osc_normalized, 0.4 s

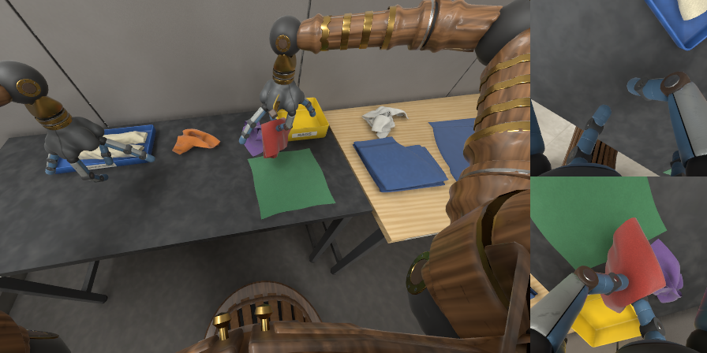R 639 -155 164, 0 0 -100, 94 34 0, 0, tips 0 5 169, 140 0 160, 1 20 182, -140 0 160. L 590 418 134, -1 0 -100, 100 0 -1, 40, tips 0 30 179, 146 0 158, 0 -30 179, -146 0 157. Base. Head -10 54. Camera 109 -11 646, 58 -10 -81, -17 -99 0

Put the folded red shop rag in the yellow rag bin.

[0.023, -0.218, -0.014, 0.002, 0.002, -0.137, 1.00, 0.000, 0.000, 0.000, 0.000, 0.000, 0.000, 0.000, 0.000, 0.000, 0.000, 0.000, 0.000, 0.000, 0.000, 0.000, 0.000, 0.000, 0.000, 0.59, 0.000, 0.000, 0.000, 0.000, 0.000, 0.000, 0.000, 0.000, 0.000, 0.000, 0.000, 0.000, 0.000, 0.000, 0.000, 0.000, 0.000]
